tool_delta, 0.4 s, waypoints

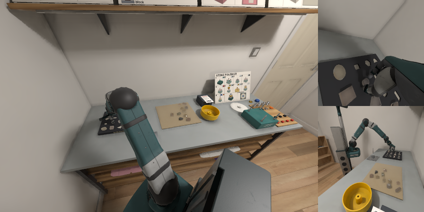R -381 639 598, -2 100 -1, -60 0 80, 13, tips 14 28 124, 15 66 125, 7 44 63. Base. Head -51 39. Camera 1443, 0 63 78, 100 0 0

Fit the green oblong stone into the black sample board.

R440471472499492500501t501499500i500501500m500499507 E500500
